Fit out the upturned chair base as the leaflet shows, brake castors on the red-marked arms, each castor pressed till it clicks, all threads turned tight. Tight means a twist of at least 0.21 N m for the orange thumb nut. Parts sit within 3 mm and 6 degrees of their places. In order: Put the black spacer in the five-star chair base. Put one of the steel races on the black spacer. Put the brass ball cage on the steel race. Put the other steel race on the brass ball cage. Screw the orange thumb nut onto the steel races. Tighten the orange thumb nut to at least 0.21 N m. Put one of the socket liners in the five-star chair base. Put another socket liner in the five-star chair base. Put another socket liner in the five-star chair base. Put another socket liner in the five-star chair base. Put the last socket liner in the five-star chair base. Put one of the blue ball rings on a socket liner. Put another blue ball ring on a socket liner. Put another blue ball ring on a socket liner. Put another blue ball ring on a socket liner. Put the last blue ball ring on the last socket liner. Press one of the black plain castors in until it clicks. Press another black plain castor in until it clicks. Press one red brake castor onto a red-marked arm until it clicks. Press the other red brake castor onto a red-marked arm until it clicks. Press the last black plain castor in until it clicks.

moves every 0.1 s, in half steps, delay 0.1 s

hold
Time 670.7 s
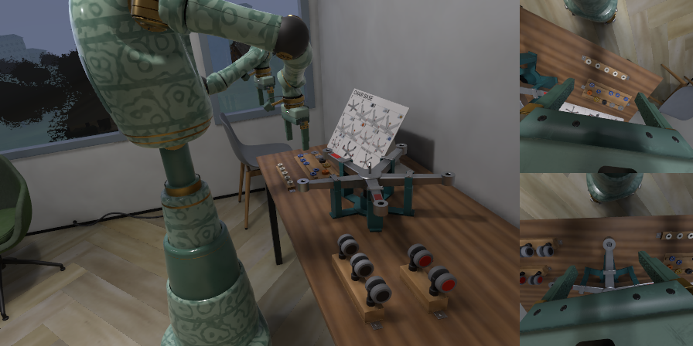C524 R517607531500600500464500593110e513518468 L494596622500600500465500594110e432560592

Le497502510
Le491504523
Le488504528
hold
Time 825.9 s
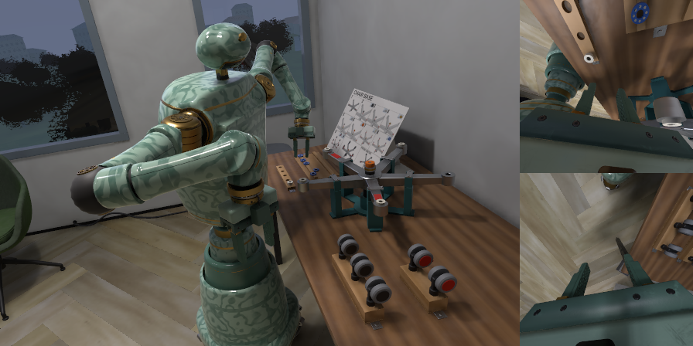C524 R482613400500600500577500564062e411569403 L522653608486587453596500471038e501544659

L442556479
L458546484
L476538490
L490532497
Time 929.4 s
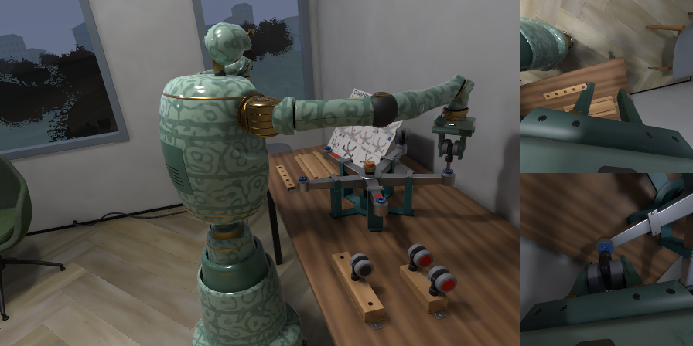C524 R638629517500600500423500563046e572573488 L471613690500600500533500594042e402572672

R498510499
R498510499
R498510499
R500510500
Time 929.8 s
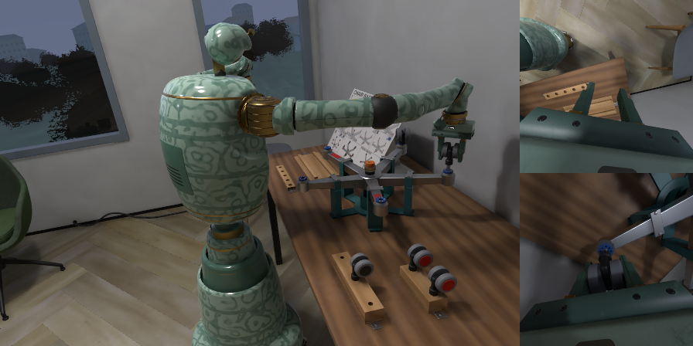C524 R638632517500600499423501563046e572574488 L471613690500600500533500594042e402572672

R500510500
R500510500
R498510499
R498510499
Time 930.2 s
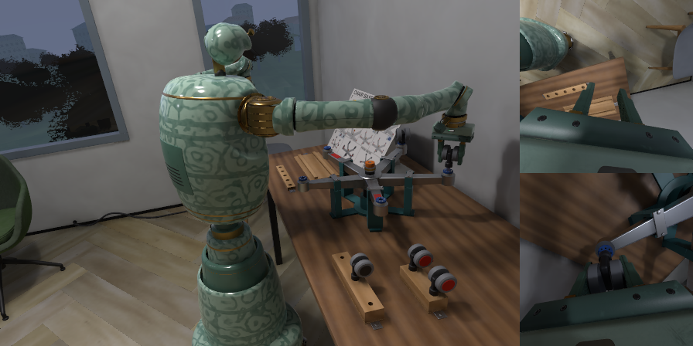C524 R638634517500600499423501563046e572575489 L471613690500600500533500594042e402572672

R498510499
R500510500
R500510500
R498510499
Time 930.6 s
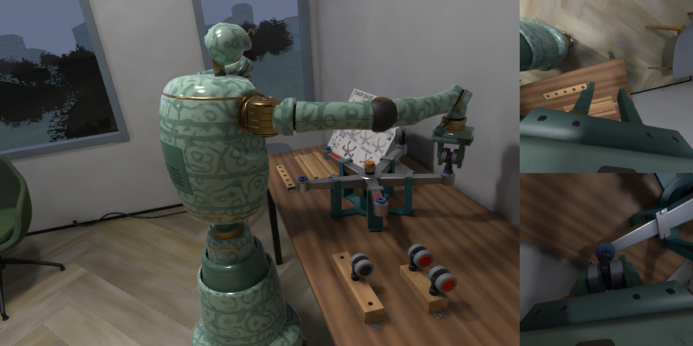C524 R638637517501600499423501563046e572576489 L471613690500600500533500594042e402572672

R498512499
R498518499
R498522499
R498528499
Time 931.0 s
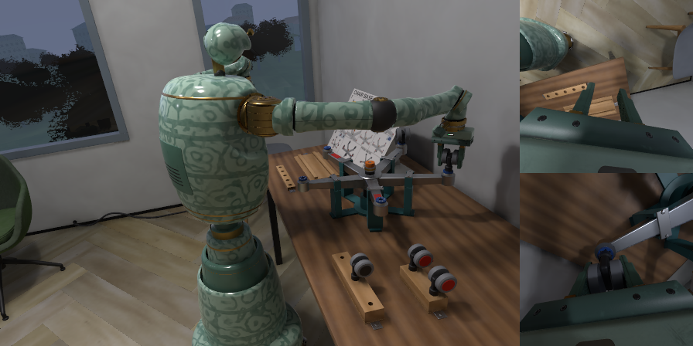C524 R638637517501600499423501563047e572577490 L470613690500600500533500594042e402572672

R500500500
hold
hold
hold
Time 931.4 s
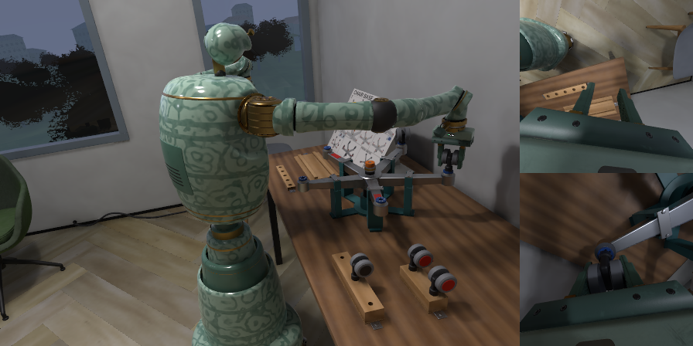C524 R638637517500600499423501564046e572577489 L471614690500600500533500594042e402572672

hold
hold
R498496499
R497492501
hold
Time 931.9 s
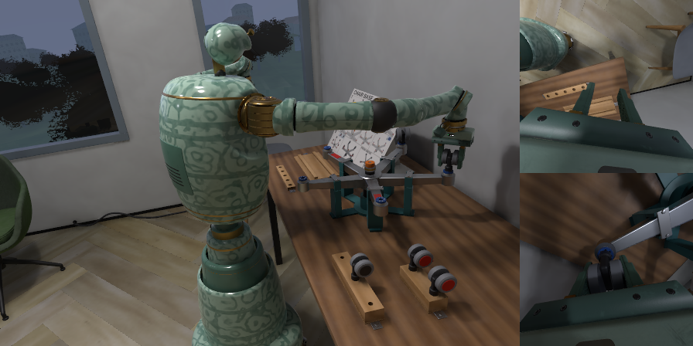C524 R638637517500600499423501564046e572577489 L471613690500600500533500594042e402572672

hold
hold
R498494499500500500510
R498498499500500500516
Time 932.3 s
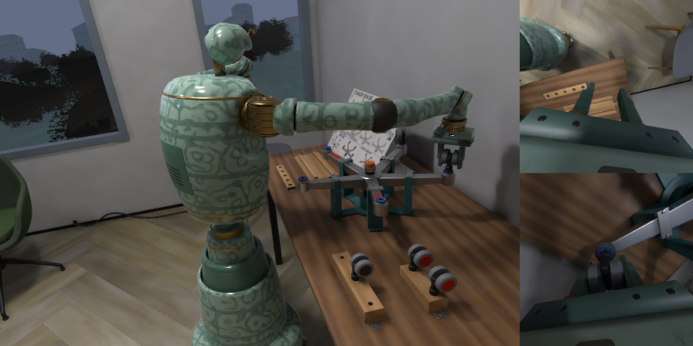C524 R638637517500600499423501564046e572577489 L471613690500600500533500594042e402572672

hold
R498500499
R498484499
R498462499
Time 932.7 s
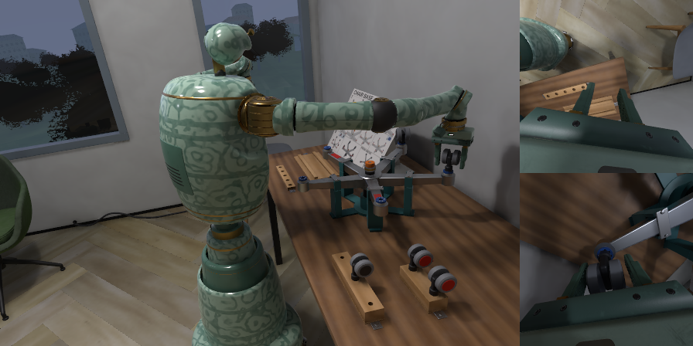C524 R638636517500600499423501563062e572576489 L471613690500600500533500594042e402572672

R498438499
R498426499
R495430492500502500500
R491442480501506498500
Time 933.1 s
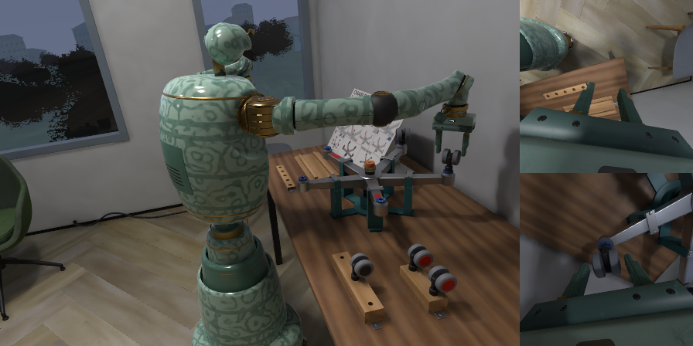C524 R638622517501600500423501564062e572571487 L471613690500600500533500594042e402572672

R477454453503512499500
R464464427504516498500
R455476408504518498500
R450488400505520499500
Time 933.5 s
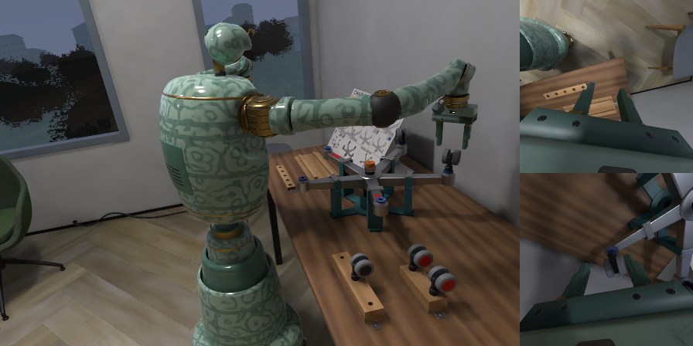C524 R633615506503600501429501570062e569568475 L471613690500600500533500594042e402572672

R448504396505520499500
R448518396504520498500
R450532397504522498500
R450540400505522496500
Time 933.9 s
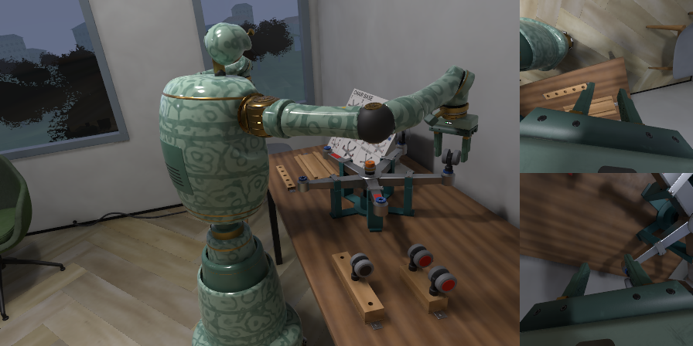C524 R622616485506600503440501580062e557569452 L471613690500600500533500594042e402572672

R452544401505520496500
R451544403504520498500
R451540403504520498500e425502443 Le498500499
R452536401503520495500
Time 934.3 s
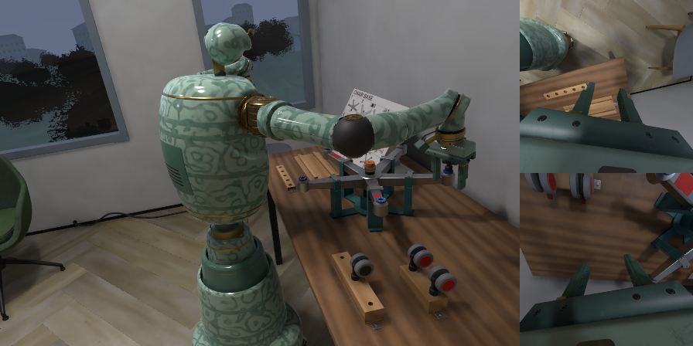C524 R611626465510599505453500588062e541570436 L471613690500600500533500594042e402572672

R452536401503520495500
R452538401503520495500
R454542402503520495500e428506468
R454546405501520494500e436510475
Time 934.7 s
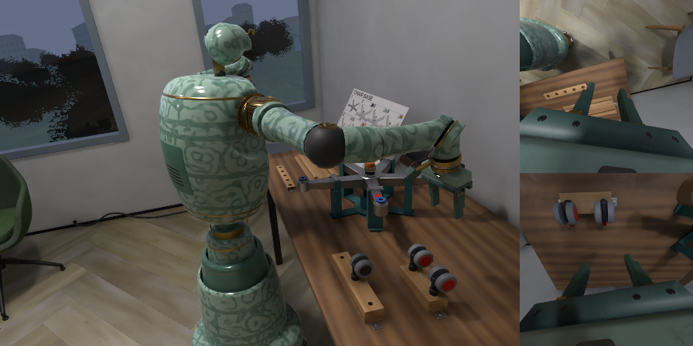C524 R600635442515599505468500595062e521570425 L471613690500600500533500594042e402572672

R455554408501520494500e440510480
R458560414500520496500e454514487
R468564432502516497500e467518492
R478566452502512497500e483518497
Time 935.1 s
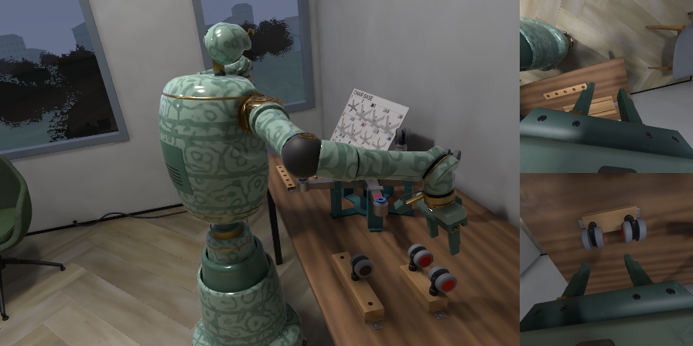C524 R592646426519598504480500598062e512572422 L471613690500600500533500594042e402572672

R489554475499508497500e496514500
R495538492
R500520500
hold
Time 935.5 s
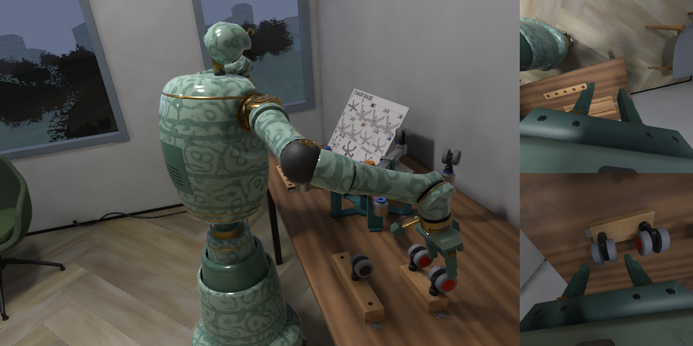C524 R590656422521598503484500599062e511576422 L471613690500600500533500594042e402571672

R500502500
hold
hold
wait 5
R500516500499500502500
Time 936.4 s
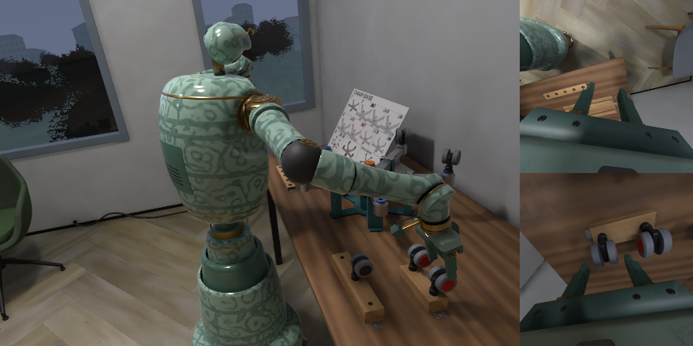C524 R590657422521598503484500599062e511576422 L471613690500600500533500594042e402571672

R501536498499498506500
R501554498
R501562498499500502500
R499554497e525516513
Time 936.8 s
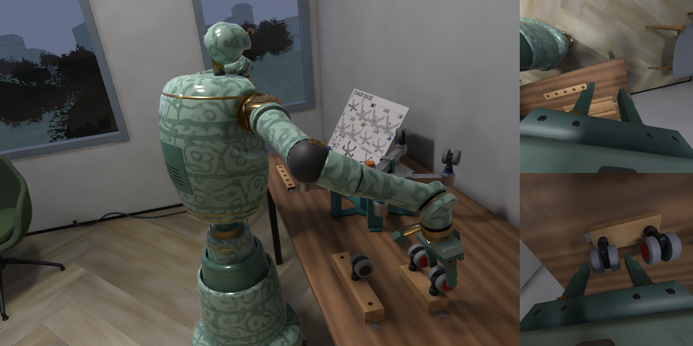C524 R590663422518598503483500599062e516577424 L471613690500600500533500594042e402571672

R500538500e514514508
R499520502500500500500
R500508500
R498502499
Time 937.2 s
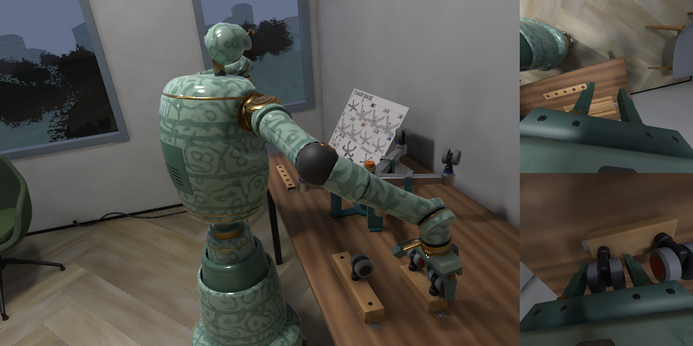C524 R590673422517598503484500599062e520579425 L471613690500600500533500594042e402572672

hold
R500498500500500500460
R500498500500500500460
R500500500500500500460
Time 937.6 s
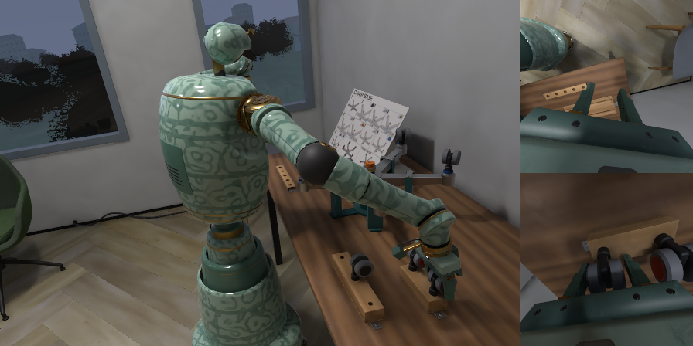C524 R590673421518598503484500599047e520579425 L471613690500600500533500594042e402572672

R500500500500500500490
R500500500500500500490
R500500500500500500490
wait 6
R500486500
R500474500
R498460499
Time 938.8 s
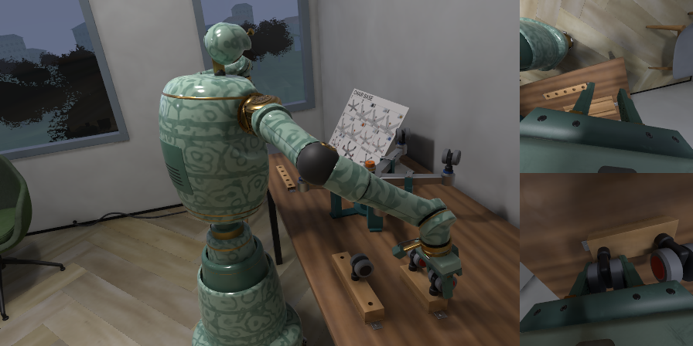C524 R590672422517598502484500599046e519579425 L471613690500600500533500594042e402572672

R498456499
R498460499
R500472500
R500486500
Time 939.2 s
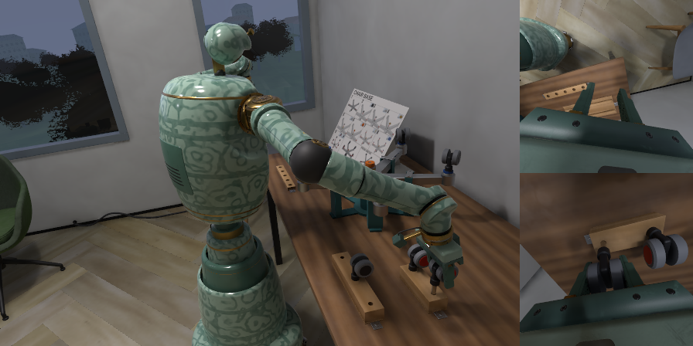C524 R590664421518598502484500599046e516577424 L471613690500600500533500594042e402572672

hold
hold
R499482506
R498466515e484498495
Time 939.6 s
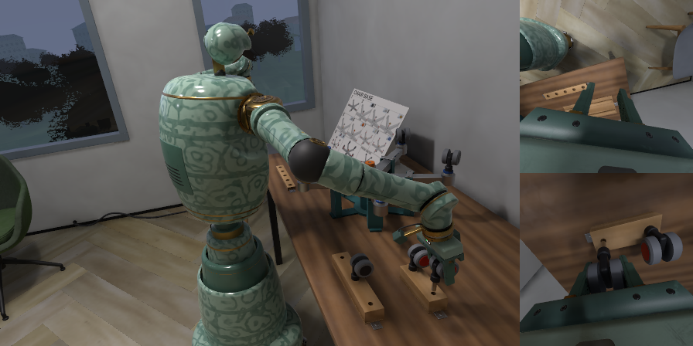C524 R590662421517598502484500599046e515576423 L471613690500600500533500594042e402572672

R496454537
R496448561
R495444581
R494446595
